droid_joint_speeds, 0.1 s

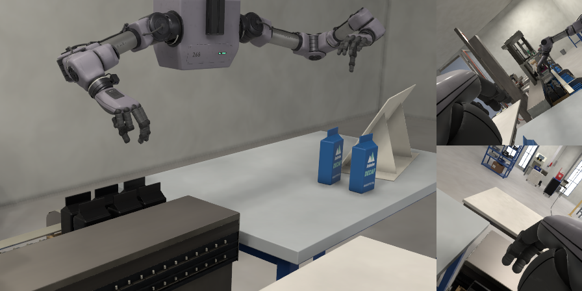R joints 14 71 83 93 -58 -22, 524 -605 1008, 17 17 -97, 96 19 21, 45, tips 15 17 124, 23 77 125, 5 77 125, -11 40 66, -27 38 59. L joints 23 73 106 138 -72 -53, 451 331 1154, 15 -55 -82, -21 80 -57, 96, tips 15 12 123, 26 -106 124, 5 -106 125, -16 -106 122, -40 -102 103. Torso joints 426. Base. Camera 1767 -1382 1354, -74 63 -24, 64 77 3

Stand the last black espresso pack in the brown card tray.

[0.23, 0.13, 0.07, 0.01, -0.23, 0.18, 0.33, 0.000, -0.034, 0.005, 0.003, 0.036, 0.005, 0.000, 0.037, 0.000, 0.000, 0.000, 0.000, 0.000, 0.000, 0.000, 0.01, -0.01, 0.00, -0.01, -0.01, 0.01, 0.00, 0.000, 0.000, 0.000, 0.000, 0.000, 0.000, 0.000, 0.000, 0.000, 0.000, 0.000, 0.000, 0.000, 0.000, 0.000, 0.000, 0.000, 0.000, 0.00]
